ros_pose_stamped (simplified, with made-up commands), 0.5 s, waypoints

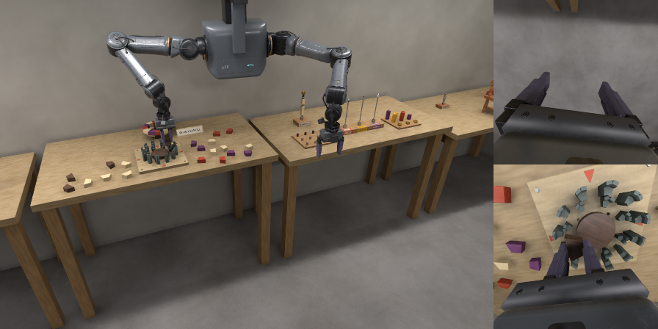R 189 -413 962, 0 0 -100, 14 -99 0, 29. L 534 340 964, 0 0 -100, 0 100 0, 94. Base. Camera 1870 -358 1782, -84 18 -51, 22 97 -2
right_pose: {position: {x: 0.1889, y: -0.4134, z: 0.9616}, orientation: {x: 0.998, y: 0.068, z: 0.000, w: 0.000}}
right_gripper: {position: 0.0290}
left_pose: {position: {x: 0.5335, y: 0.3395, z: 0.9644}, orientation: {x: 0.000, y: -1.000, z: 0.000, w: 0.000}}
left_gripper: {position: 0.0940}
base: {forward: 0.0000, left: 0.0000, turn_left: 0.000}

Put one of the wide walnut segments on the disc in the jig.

right_pose: {position: {x: 0.1896, y: -0.4122, z: 0.9299}, orientation: {x: 0.998, y: 0.064, z: 0.000, w: 0.000}}
right_gripper: {position: 0.0209}
left_pose: {position: {x: 0.5334, y: 0.3395, z: 0.9647}, orientation: {x: 0.000, y: -1.000, z: 0.000, w: 0.000}}
base: {forward: -0.0002, left: 0.0000, turn_left: 0.000}
